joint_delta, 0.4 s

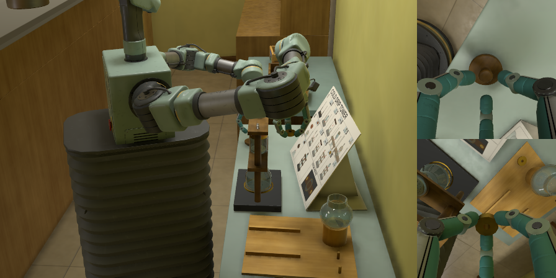R joints 112 47 -95 116 -110 114 -49, 424 -213 293, 0 0 -100, -17 -99 0, 23, tips 0 -20 146, 17 10 146, -17 10 146. L joints 69 54 -80 101 -136 103 58, 483 320 63, 0 0 -100, 71 71 0, 34, tips 0 25 146, 21 -13 146, -22 -13 147. Torso joints 324. Base. Camera -118 -1537 933, 20 88 -42, 97 -24 -4

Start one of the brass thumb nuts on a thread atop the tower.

R511441505488530483338485t500511495i484491491m516492492 L500500500500500500500501i500500500m500500500 B500500500
